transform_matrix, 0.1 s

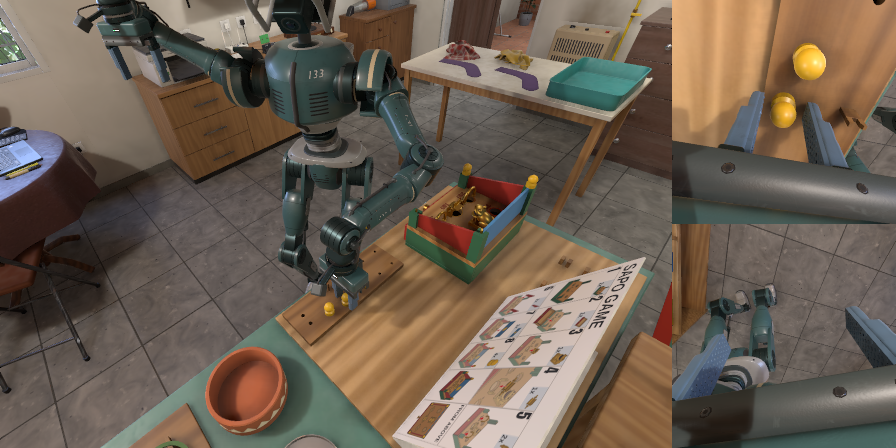R 328 -318 444, 0 0 -100, 0 -100 0, 110. L 579 263 44, -1 1 -100, -50 -87 0, 38. Base. Camera 1014 422 712, -69 -26 -68, -30 95 -7
right matrix: 1.000 -0.001 0.000 0.328 -0.001 -1.000 0.001 -0.318 0.000 -0.001 -1.000 0.444; gripper: 0.110
left matrix: 0.866 -0.500 -0.007 0.579 -0.500 -0.866 0.007 0.263 -0.009 -0.003 -1.000 0.044; gripper: 0.038
base: 0.000 0.000 0.000

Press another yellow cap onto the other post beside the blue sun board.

right matrix: 1.000 -0.001 0.000 0.329 -0.001 -1.000 0.000 -0.318 0.000 0.000 -1.000 0.444
left matrix: 0.866 -0.499 -0.005 0.579 -0.499 -0.866 0.007 0.264 -0.008 -0.004 -1.000 0.038
